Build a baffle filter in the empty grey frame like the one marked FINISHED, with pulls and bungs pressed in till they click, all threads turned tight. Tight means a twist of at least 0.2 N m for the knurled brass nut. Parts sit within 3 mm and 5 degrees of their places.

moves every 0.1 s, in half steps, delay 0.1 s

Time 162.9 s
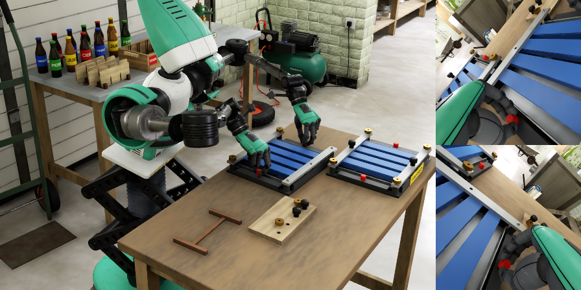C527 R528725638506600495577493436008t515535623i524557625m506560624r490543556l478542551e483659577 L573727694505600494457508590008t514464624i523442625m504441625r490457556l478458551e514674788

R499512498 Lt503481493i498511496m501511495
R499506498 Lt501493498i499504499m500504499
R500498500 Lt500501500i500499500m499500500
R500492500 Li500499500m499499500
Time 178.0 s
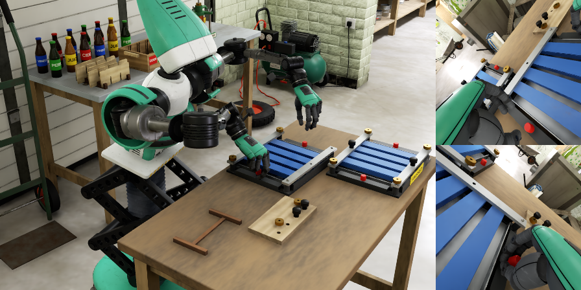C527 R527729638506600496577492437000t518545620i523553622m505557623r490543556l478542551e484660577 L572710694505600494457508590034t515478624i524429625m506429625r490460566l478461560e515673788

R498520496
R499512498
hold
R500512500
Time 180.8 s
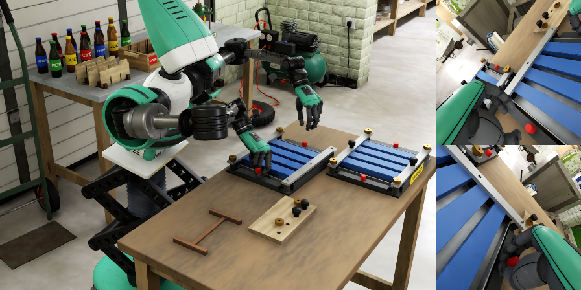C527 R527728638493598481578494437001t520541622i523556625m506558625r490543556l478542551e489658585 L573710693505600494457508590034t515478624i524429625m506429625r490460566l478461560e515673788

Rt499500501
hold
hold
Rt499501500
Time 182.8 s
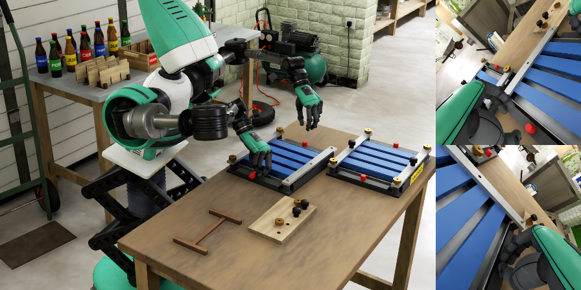C527 R527728638493598481578494437003t519540622i523557624m506560625r490543556l478542551e489658585 L573710693505600494457508590034t515478624i524429625m506429625r490460566l478461560e515673788

Rt497495502i500502501m500501501r500496504l501497503
Rt497494502i500503501r500499505l501498505
Rt497495501r500499503
Rt498496501r500500502
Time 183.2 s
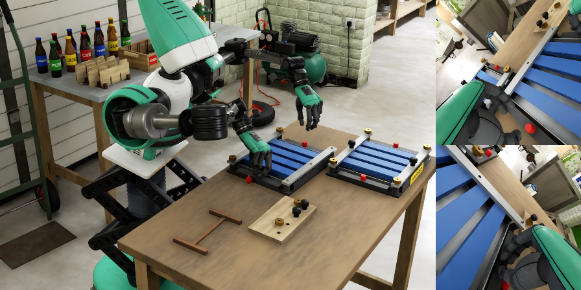C527 R527727638493598481578494437010t516536624i523560625m506561626r490541561l478539555e489658585 L573710693505600494457508590034t515478624i524429625m506429625r490460566l478461560e515673788

Rr500500502l500500502
R498496501t499497501r500500502
R498486501r500500502l500500502
R500468500498500501500t500496500i500504500m500503500r500500502e493462508
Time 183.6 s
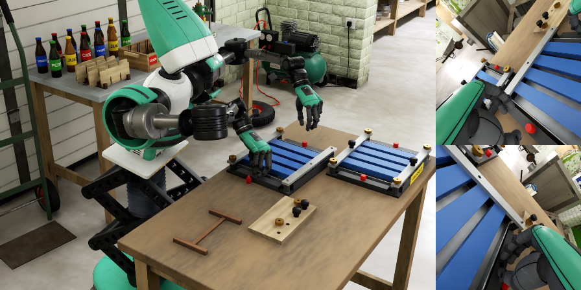C527 R527726638493598481578494437013t515532625i523560625m506561626r490541563l478539557e489657585 L573710693505600494457508590034t515478624i524429625m506429625r490460566l478461560e515673788

R499442498497500504500t500492500i500510500m500509500r500500502l501500502e484430513
R490426498497502508500e476428510
R470436498496502513500r500499501e472430512
R457462495492502515500r500499501e476440515
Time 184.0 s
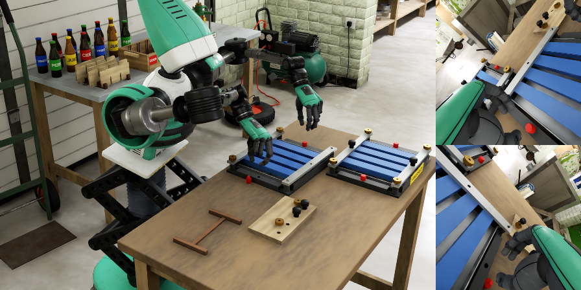C527 R525715638489597480577496437029t515525625i523569625m506569626r490541565l479539559e486646587 L573710694505600494457508590034t515478624i524429625m506429625r490460566l478461560e515672788

R469490496495502512500e485460515
R483512498e496484509
R492512497499500503500
hold
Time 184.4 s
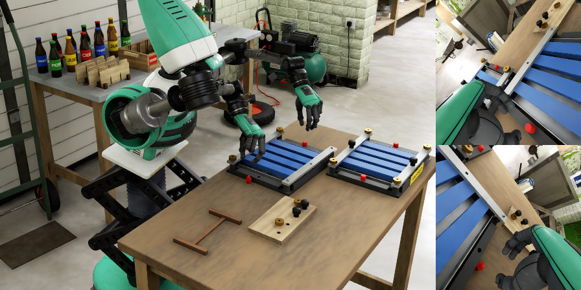C527 R519713637482596477577499436031t515524625i523570625m506570626r490540566l479539559e482637589 L573710693505600494457508590034t515478624i524429625m506429625r490460566l478461560e515673788

R500500500
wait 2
Rt500494501i500507502m500495497
Rt500482501i497520502m499482483
Rt500471500i495529500m499474463
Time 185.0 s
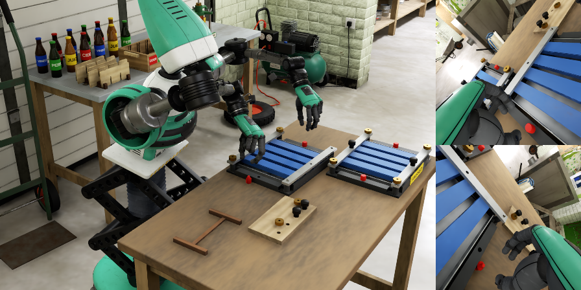C527 R519713637482596477577499436035t515521625i523575627m506566623r490540566l479539559e482637589 L573710693505600494457508590034t515478624i524429625m506429625r490460566l478461560e515673788

Rt500471497i494526496m500484460
Rt500481497i494515496m501494470
hold
Rm500499494
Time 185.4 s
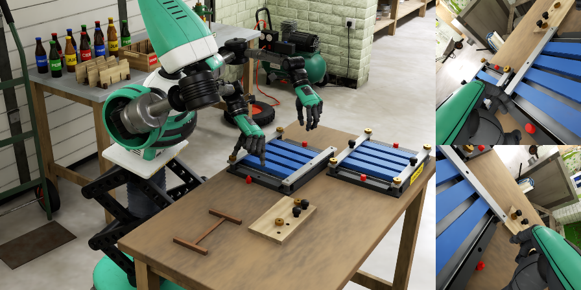C527 R519713637482596477577499436070t515489623i516603625m506544578r490540566l479539559e482637589 L573710693505600494457508590034t515478624i524429625m506429625r490460566l478461560e515673788

hold
Rt500503501i500496501m500500499
Rt500509502i500490502
Rt500514501i500488501
Rt500513500i500487500
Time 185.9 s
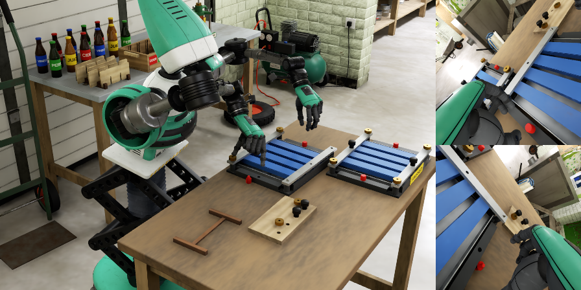C527 R519713637482596477577499436065t515492624i515600625m506544574r490540566l479539559e482637589 L573710693505600494457508590034t515478624i524429625m506429625r490460566l478461560e515673788

Rt500509500i500489500
Rt500510500i500488500
Rt500512500i500488500
Rt500510500i500488500
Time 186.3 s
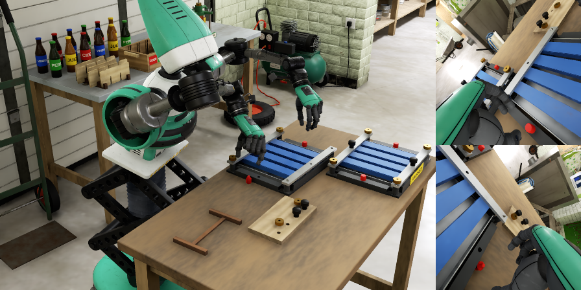C527 R519713637482596477577499436039t515509625i515582625m506544574r490540566l479539559e482637589 L573710693505600494457508590034t515478624i524429625m506429625r490460566l478461560e515673788

Rt500509500i500495500
Rt500509500i500495500
Rt500502499i500494499
Rt500499500i500499500
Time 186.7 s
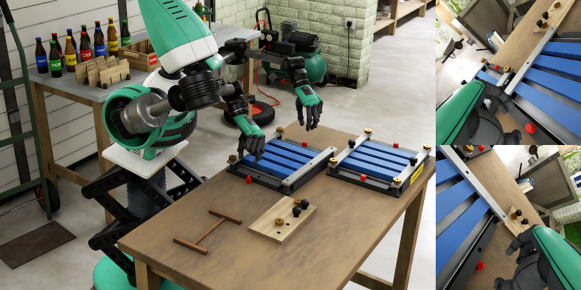C527 R519713637482596477577499436022t515521625i515573625m506544574r490540566l479539559e482637589 L573710693505600494457508590034t515478624i524429625m506429625r490460566l478461560e515673788

Rt500503500i500498500
Rt501512498i501490498m500500499r500500499l500500499
Rt500501500i500499500r499500500l500500499
Rt500499500m500500501r500500501l500500501
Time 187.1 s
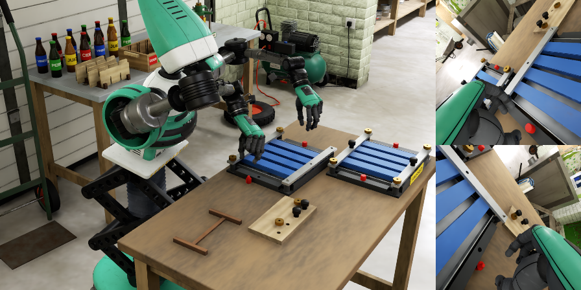C527 R519713637482596477577499436017t515524624i515568625m506544574r490540565l479539559e482637589 L573710693505600494457508590034t515478624i524429625m506429625r490460566l478461560e515673788

Rt500497501i499504501m500500501l500500501
hold
R500502500
R500510500
